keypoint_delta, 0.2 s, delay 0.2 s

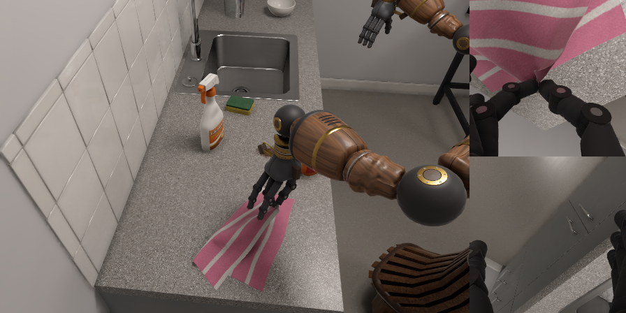R 572 712 1353, 0 100 0, -78 0 -63, 126, tips 0 -75 145, 23 74 147, 0 74 147, -23 74 147. L 120 769 577, -3 97 -23, 85 15 51, 0, tips 0 0 144, 23 -77 145, 0 -17 146, -23 -78 146. Camera 878, 0 72 69, 100 0 0

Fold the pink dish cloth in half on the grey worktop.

R500500500 L546497531455498501456491503t500492496i500500500m500515494r500500500
